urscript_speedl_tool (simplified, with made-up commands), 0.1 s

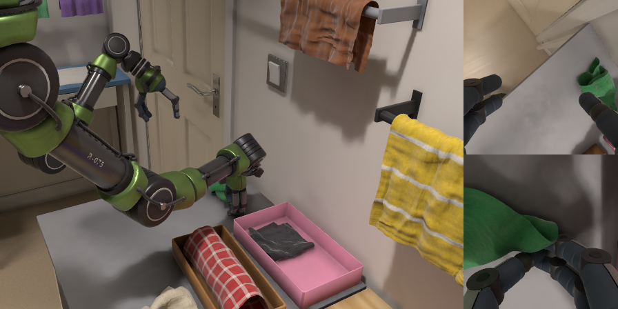R 22 779 1112, 0 100 0, 43 0 -90, 0, tips 0 -4 145, 12 4 147, -12 -2 146. L -201 573 1312, 22 97 13, 95 -18 -27, 79, tips 0 49 145, 12 -48 146, -12 -47 147. Base. Camera 796, 1 47 88, 100 -2 0

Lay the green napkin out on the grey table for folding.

right: speedl(in_tool([0.004, -0.009, -0.020, 0.00, 0.00, 0.00]), a=5)
right: rq_move(255)
right: set_thumb([0.000, 0.000, 0.000])
right: set_index([0.000, 0.000, 0.000])
right: set_middle([0.000, 0.000, 0.000])
left: speedl(in_tool([0.000, 0.000, 0.000, 0.00, 0.00, 0.00]), a=5)
left: rq_move(94)
left: set_thumb([0.000, 0.000, 0.000])
left: set_index([0.000, 0.000, 0.000])
left: set_middle([0.000, 0.000, 0.000])
set_base([0.000, 0.000, 0.00])
